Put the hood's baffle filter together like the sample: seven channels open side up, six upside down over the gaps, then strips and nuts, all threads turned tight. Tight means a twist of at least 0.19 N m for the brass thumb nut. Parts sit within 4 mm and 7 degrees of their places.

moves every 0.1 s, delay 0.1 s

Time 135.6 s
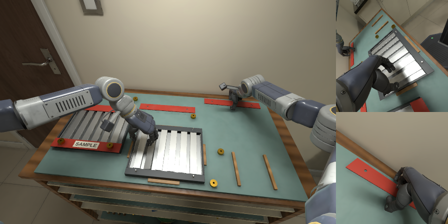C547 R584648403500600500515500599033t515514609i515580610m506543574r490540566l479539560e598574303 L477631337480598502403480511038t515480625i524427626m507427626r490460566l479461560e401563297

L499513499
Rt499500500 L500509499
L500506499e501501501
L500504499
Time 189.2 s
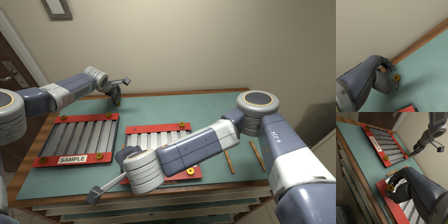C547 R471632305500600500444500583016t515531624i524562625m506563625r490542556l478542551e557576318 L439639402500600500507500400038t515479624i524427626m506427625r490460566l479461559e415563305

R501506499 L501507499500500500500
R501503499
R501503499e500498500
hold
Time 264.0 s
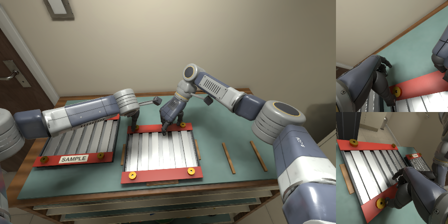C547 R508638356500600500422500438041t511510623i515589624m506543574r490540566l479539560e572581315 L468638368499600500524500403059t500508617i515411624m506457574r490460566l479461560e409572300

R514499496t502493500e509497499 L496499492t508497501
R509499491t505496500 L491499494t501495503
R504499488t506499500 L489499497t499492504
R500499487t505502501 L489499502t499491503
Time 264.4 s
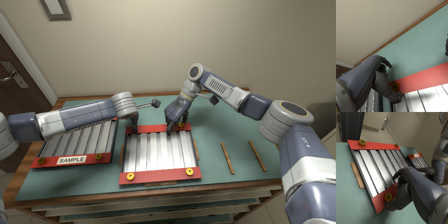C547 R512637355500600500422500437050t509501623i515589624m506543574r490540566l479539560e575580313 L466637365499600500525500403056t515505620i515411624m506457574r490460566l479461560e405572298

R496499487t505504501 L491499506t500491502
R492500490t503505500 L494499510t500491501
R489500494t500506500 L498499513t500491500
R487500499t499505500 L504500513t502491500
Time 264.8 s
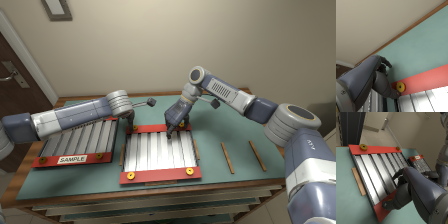C547 R511637351500600500422500438050t517501624i515589624m506543574r490540566l479539560e578582313 L462637367499600500525500403051t511500623i515411624m506457574r490460566l479461560e404572298

R488500503 L510500510e511498508
R490500507t494503500 L513500505t504496500
R494499511t491502500 L514499500t506499500
R498500512t490498499 L514500495t506503500
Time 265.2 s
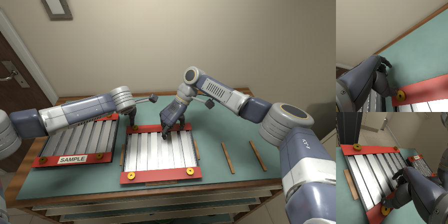C547 R507637351500600500422500438043t523508624i515589624m506543574r490540566l479539560e574582314 L464637372499600500524500403040t509489623i515411624m506457574r490460566l479461560e407572300

R503500513t489494499 L512501491t506507500
R509501512t489489499 L509501488t505511501
R513501510t488484500 L505502486t503515501
R515501507t486478500 L498502486t499517500
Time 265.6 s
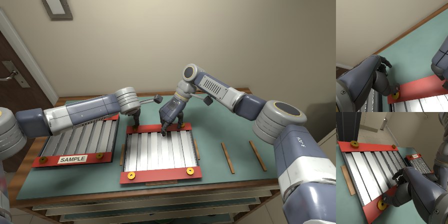C547 R507637355500600499422499438031t525520622i515589624m506543574r490540566l479539560e571581315 L469637370500600501525501403035t518484623i515411624m506457574r490460566l479461560e409572301

R516502503t489470500e507497499 L492502489t497514499
R515503499t489466499 L490501495t497509499
R514504497t490463498 L490501500t495502500
R512504496t492463496 L492500504t496495501e495497497
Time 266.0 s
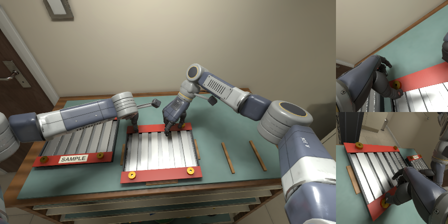C546 R510636354499600500422499437029t515522622i515589624m506543574r490540566l479539560e575581315 L466637366500600501525501403053t518502623i515411624m506457574r490460566l479461560e406573300

R508504495t497463495 L495500507t498494501e498497499
R504504497t499465494 L498499510t499494500e501499501
R500504500 L501499512t500495500e504500503
R501503502t503474495 L503499509t501495500
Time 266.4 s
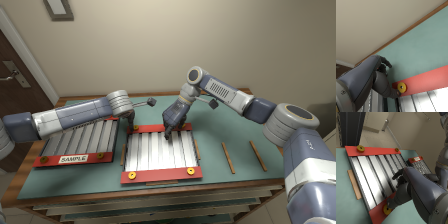C546 R509636350499600500423500436040t506511622i515589624m506543574r490540566l479539560e578582313 L463638368500600500525500403050t512499623i515411624m506457574r490460566l479461560e405572299

Rt501482496 L504499505t503496500
Rt502486497 Lt503497500
Rt504488498 Lt504498500
Rt507485498
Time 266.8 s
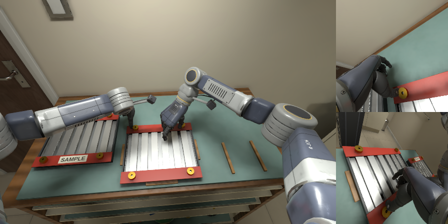C547 R508637350500600500423500436045t508507621i515589624m506543574r490540566l479539560e577582313 L462637370500600500524500403046t511495623i515411624m506457574r490460566l479461560e406572299

R504502504t509486498 L505499501t505499500
R500502505t509486498 L509499503t505500500
R498502508t508486498 L513499504t506500500
R499502511t506488499 L516499501t507502500
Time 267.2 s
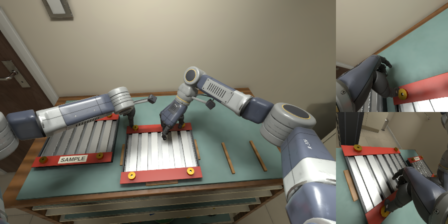C547 R507637350500600500423500437046t514506620i515589624m506543574r490540566l479539560e576582314 L463637371499600500525500403044t511493623i515411624m506457574r490460566l479461560e407572299

R502502513t502488499 L516500496
R507502514 L514501491t506508500
R512502513t494487499 L510502488t504511500
R515503512t492484499 L505502486t501513500
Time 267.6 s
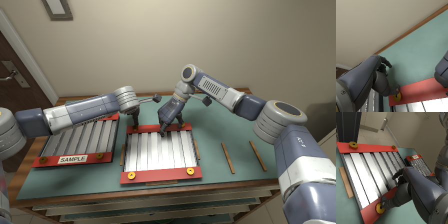C547 R505636354500600500422500437041t526510620i515589624m506543574r490540566l479539560e572581315 L468637371500600501525501403038t518487623i515411624m506457574r490460566l479461560e409572301

R517503509t490481499 L499502487t497512500e495498497
R519503505t489478500 L495501490t495509500
R518503503t488475500 L495500494t495504500
Rt489474500 L498500497t495500500
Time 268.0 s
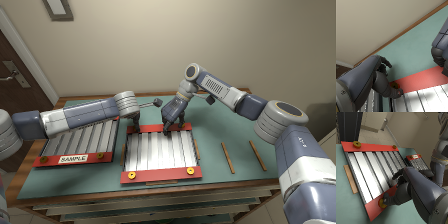C546 R509636355499600500422499437030t522521619i515589624m506543574r490540566l479539560e573581315 L468637366500600500525500403052t519501623i515411624m506457574r490460566l479461560e408572300

Rt491473500 Lt498496500
R510504506 Lt500495500
Rt491473499 Lt501496500
Lt498496500
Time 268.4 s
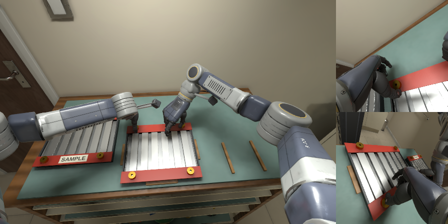C546 R510636355499600500422499437028t517523619i515589624m506543574r490540566l479539560e575582315 L467637365500600500525500403050t515499623i515411624m506457574r490460566l479461560e406572300

Rt493473499
R507504506t495478500i500497496 Lt501498501i500502497
R498503497t499490495i501488483e501499500 L501500498i501512483
R487503486t500497488e503501499 L501500495t501499501
R488500486t501502489i501491490 L502500492i501509489
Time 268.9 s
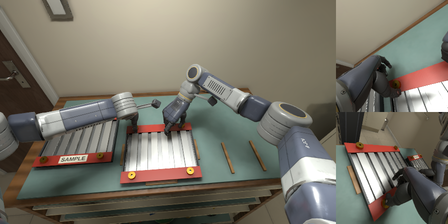C546 R509637354500600500422500437028t516519617i515582618m506543574r490540566l479539560e575581315 L466637365500600500525500403046t514498624i515417618m506457574r490460566l479461560e406572299

R494495491t500500495i500497498 L502499490t500494499i499498503
R499491496t501507496i502491497m500500498r500500498l500500498 L501498489t501482493i500505500m500500498r500499498l500499498
R501491499t500502498i500498499m500500501r500501500l500499500 L501499489t502472488i502513494m500500497r500500497l501500497
R506495505t501507498i501495499m500500499r500500498l500500499 L502502491t500503494i500498497m500500501r500500501l500500501
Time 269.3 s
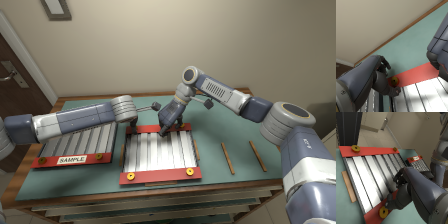C547 R505635349500600500422500437022t516521607i517573607m506544573r490540566l479539559e576581313 L467637361500600500525500403034t515489622i516424611m506457573r490460565l479461559e404572297

R512498512t500496500i500501501m500500501r500500501l500500501 L502504493t499509497i500501500l500500502
R518499517t500497501i499502501 L501506495t500501500i501505499m500499500r500499500l500499500
R520500518t500497501i499503501 L500507497t502482497i503516494m500500497r500500497l501500497
R519502517 L500506499t500504499i499497501m500500501r500500501l500500501e500501500
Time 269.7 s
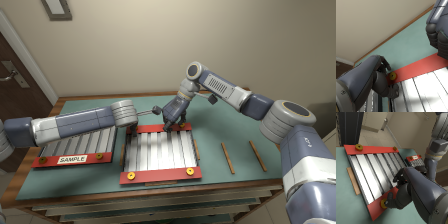C547 R510634354500600500422500437020t517522606i517571607m506543574r490540566l478539560e575580314 L467639358500600500525500403027t515485616i517431607m506457573r490460565l479461559e404573297

R516503514 L500505499t501502491l500501502e501499501
R510506508 L500505499t500507500i500501502m500500501r500500501l500500501
R504509502 L500502499t499501501i500502499m500500498r500500498l500500498
R501511499 Lt499506501i500497500m500500501r500500501l501500500
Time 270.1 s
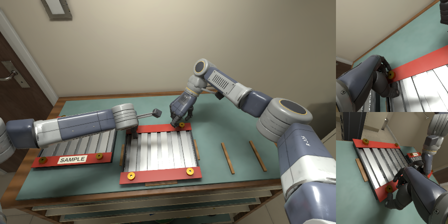C547 R517636361500600500422500437021t517521606i517572607m506543574r490540566l478539560e573579315 L467642358500600500525500403023t516482611i517431608m506457574r490460566l479461560e404574297

R500512499 L500501498t500501494r500500501l500500501
R499509499
R500505498 Lt501498496
R501502498 Lt501497499
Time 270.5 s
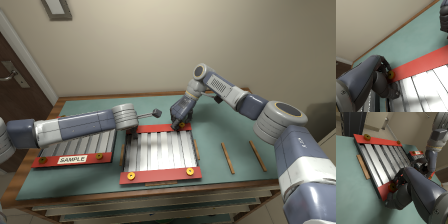C547 R517641361500600500422500437021t517521606i517572607m506543574r490540566l478539560e572582314 L467642358500600500525500403026t516484608i517428607m506457575r490460566l479461560e404574297

Lt500495499i500504499m500500499l500500499
Lt500489497i501510496m500500497r500500497l501500497
Lt500499500i499500500m500500499r499500500l501500500
Rt500503500i500497500 Lt500501501i500501502m500500501r500500501l500500501
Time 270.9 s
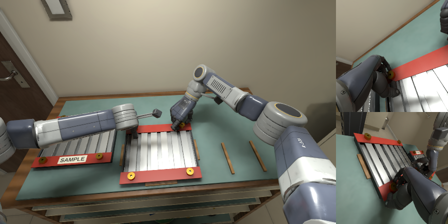C547 R517642361500600500422500437021t517521606i517572607m506543574r490540566l478539560e572582314 L467642358500600500525500403018t516477606i517433606m506457573r490460565l479461558e404574297

R500499500t501505500i501495500 Lt501499501i500502502r500500502
R499499501
Ri500495500 Lt501495500i501505500
Rt500502500i499500500 Lt500495500i500505500
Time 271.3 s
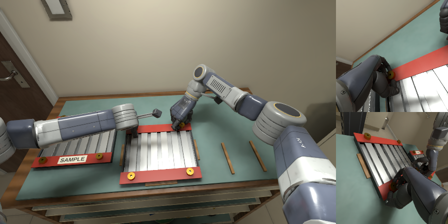C547 R517642361500600500422500437015t517526607i517568607m506543574r490540566l478539560e571582314 L467642358500600500525500403014t517475606i518435608m506457574r490460566l478461559e404574297

Ri500501500 Li499500500
Rt500502500 Lt500501500i500501500
Rt500503500 Lt500495498i501507497m500500499r500500499l501500499
Rt500503500 Lt501488495i503514493m500500497r500500497l501500497
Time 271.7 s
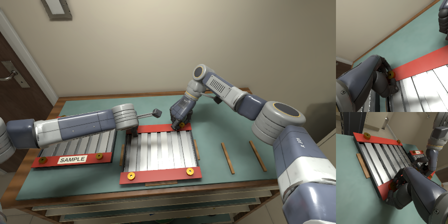C547 R517642361500600500422500437012t517528607i517568608m506543574r490540566l478539560e571582315 L467642358500600500525500403011t517472606i518436608m506457574r490460566l478461559e404574297

Rt500503500 Lt502482492i504518489m500500497
Rt500501500 L500499498t502483492m500500497r500500497l501500497
Rt501503498i501494498m500500499r500500499l501500499 Lt502482491i503518490m500500497r500500497
R500499498500502500500t501508496i502489496m500500497r500500497l501500497 L500499499500502500500m500500497r500500497l500500498
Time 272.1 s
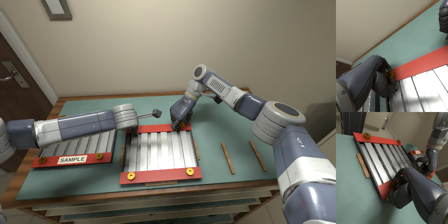C547 R517642361500600500422500437010t517530607i517568608m506543574r490540566l478539560e571582314 L467642357500600500525500403007t517470606i518438607m506457570r490460562l479461556e404574297

R501499498500515500500t500506497i501492497e517502495 L500499499500516500500m500500497r500500497l500500498
R502499499500531500500t501508496i501492497m500500497r500500497l501500497 L501499500500532499500m500500497r500500497l500500498
R502499499500540500500t501510495i501491496m500500497r500500497 L501499500500540499500e478487483
R502499499500541500500t503512495i502489496m500500497r500500497l500500498e539508478 L501499499500541500500t503483491i501519489m500500497r500499498l500499498
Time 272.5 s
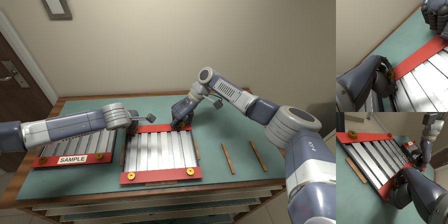C547 R517642362501600500407500464008t516531606i518565607m506544570r490540562l479539556e579583311 L467642358500600500493500400007t517469606i521438608m506457566r491460559l479461553e399572293

R501499498501537501500t504514494i502488495m500500497r500500497l500500498 L501499499500536500500e493479495
R501499499501531501500t505515493i502486493m500500497r500500497l500500498 L501499499500530499500
R501499498500528500500t506517491i503484491m500500497l500501498 L500499499500528499500m500499499r499499499l500499499
R501499498500529500500m500500497r500501498l500501498 L500499499500528500500
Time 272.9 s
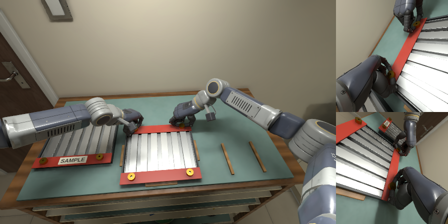C547 R517643361500600500401500515008t514532606i518565607m506544566r490540559l479539554e593586303 L467643358500600500445500417007t518469606i519438608m506457564r491459557l479460552e394566290

R501499498500529500500t506519490i503482491e515492493 L501499499501529500500
R501499498500527500500t507519490m500501498l500501499 L502498499501527499500m500499499r500498499l500499500e502534497
R500499499501517500500t508519490r499501499l500501499 L502498499500517499500
L501498498500507499500
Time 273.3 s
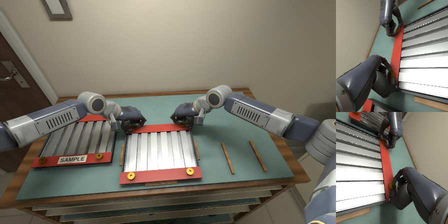C547 R518641362500600500415500552008t513532606i518565608m506544563r491541557l479541552e600582299 L467642358500600500417500444008t519469606i519438608m506455563r490458556l478458551e394573288

L501498498
Rr500502499l500501499
R499499497500502500500 L501498499500501500500
R499500496500510500500 L501498499500510500500
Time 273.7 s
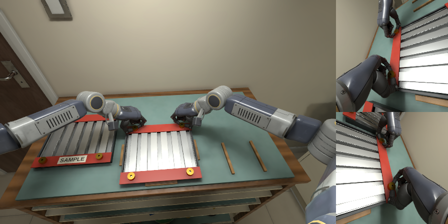C547 R518641362500600500416500554008t513532606i518564608m506545563r490543556l478542551e600582299 L467642358501600500415501447008t518469606i519438608m506455562r490457556l478458551e394576288

R498500496500519500500 L501498500500519500500
R498500495499523500500t510519489 L501498500501523500500
R497500495499522500500e497496504 L501498499501522500500
R496500496500514500500e496498504 L501498499500514500500
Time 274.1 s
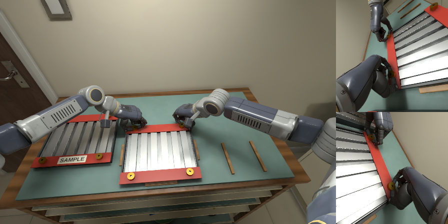C547 R518641361500600500434500575006t512532606i518563607m506545563r490543556l478542550e601580298 L467642358501600500404501471008t519469606i519438608m506455562r490457556l478458551e397580289

L501498499500505500500
hold
hold
Rt512519489i503486491 L501498500500517500500
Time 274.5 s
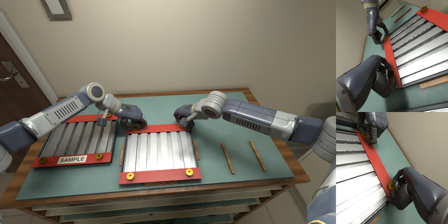C547 R518641361500600500440500580006t512532606i518563607m506545563r490543556l478542550e601579299 L467642358500600500402501479008t519470606i519438608m506455562r490457556l478458551e399581291

L501498500500533500500e529498524
L502498500500539500500
R494500495500500500500i500484490 L502498500501540500500
L502498499501541500500
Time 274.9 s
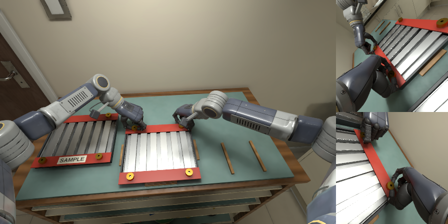C547 R519641362500600500440500580007t515532606i522563608m506545563r490543556l478542550e600579299 L467642358500600500403500526008t521470606i519438608m506455562r490457556l478458551e408581298

L501497499500538500500
Rt508519490i496482488 L501497499500523500500
hold
Ri498483489 L499497498500502501500
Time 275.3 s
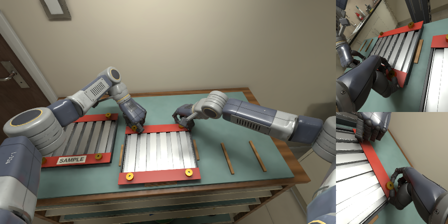C547 R519641362500600500441500581005t514533606i520562607m506545563r490543556l478542550e600579299 L468642358501600500423501564008t523470606i519438608m506455562r490457556l478458551e425579307

Rt512519489i503488493 L499497499500501501500t495482491
hold
Lt496486494i502515492
Lt499495498i500506498
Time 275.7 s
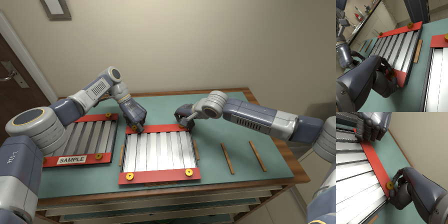C547 R519641362500600501441500581005t515533606i520562607m506545563r490543556l478542550e600579299 L468642358501600500423501564008t522470607i518438608m506455562r490457556l478458551e426578307

Ri501486492 Lt501501500i501500500
Lt501502499i501498499
Rt504517490i502485491 Lt500503500i501497499
Lt499504499i500496499
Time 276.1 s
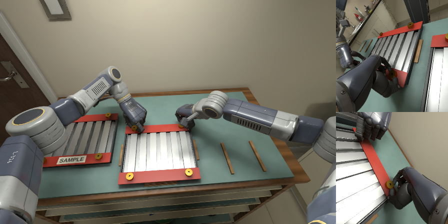C547 R519642362501600501441500581003t517535606i518560606m506545563r490543556l478542550e600579299 L468641358501600500424501564012t524472607i518436608m506455562r490457556l478458551e426578307

Rt503516491i503485492 Lt496508500i499491500m500501505r500502503l501502502
Rt504517491 Lt493508501i498493500m500502507r500502506l500501503
R490499493 L497500497t495503500m500501508r500502506l500502506
Lt497499499m500500506r500500502
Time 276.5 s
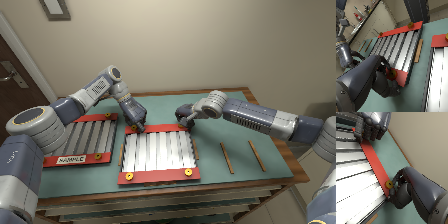C547 R519641362500600501441500581001t515536606i518560607m506545563r490543556l478542550e600579299 L468641358500600500424501564024t519481607i517428608m506457568r490459560l478460554e426578307

Lm500500504r500500502l500500503
Lm500500503r500501503l501500502
L498499497500499500500
L498499497500496500500r500500502e497496499
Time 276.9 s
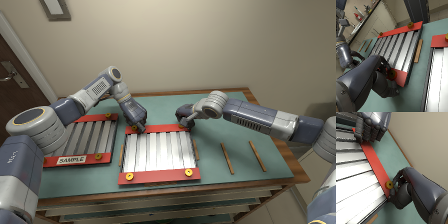C547 R519641362500600501441500581001t515536606i518560607m506545563r490543556l478542550e600579298 L468642358500600500423500564022t517479606i517427608m506457574r490460564l478461558e426578307

L497499497500490500500r500499502l500500501e488499495
L497499498501481500500
L497499498500473500500
L497499497500465500500e463506480
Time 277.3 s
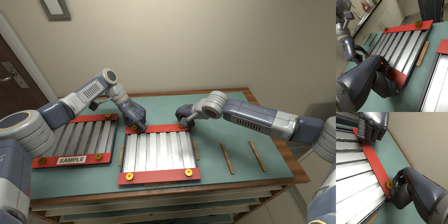C547 R519641362500600501441500581001t515536606i518560607m506545563r490543556l478542550e600579298 L467642358500600500411500547022t517479606i517427608m506457574r490459566l478461559e419579304

L497499498500460500500
L498499498500459499500e465503475
L498500498500459499500
L497500498500458500500
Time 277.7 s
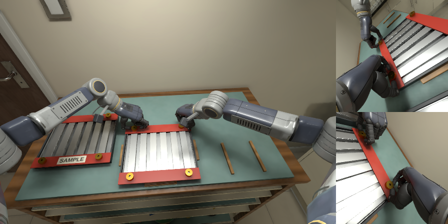C547 R519641362500600501441500581001t515537606i518560607m506545563r490543556l478542550e600579299 L467642358500600500401500489022t517479606i517427608m506457574r490459566l478461559e402580294

L498499498500459500500e480482486
L498499498501463500500
L498499498500467500500
L498500497500468500500e499488501
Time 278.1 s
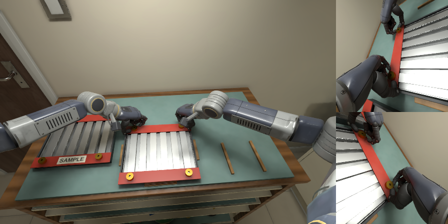C547 R519641362500600501441500581001t515537606i518560607m506545563r490543556l478542550e600579299 L467642358499600500423499437022t517479606i517428608m506457574r490459566l478461559e393573288

L498500497500468500500e500510498
L498500497500468500500e503529497
L497500499500465500500e509532501
L498500500501461500500
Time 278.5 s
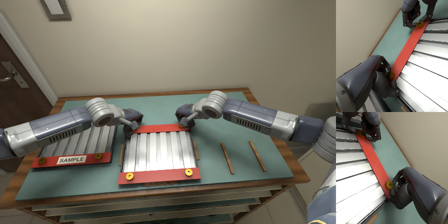C547 R519641362500600501441500581000t515537606i518560607m506545563r490543556l478542550e600579299 L467641357500600499461499408022t517479606i517428608m506457574r490459566l478461559e392576287

L498499499501461501500
L498499498500465501500e522510517
L498499498500474500500
L498500499500484500500
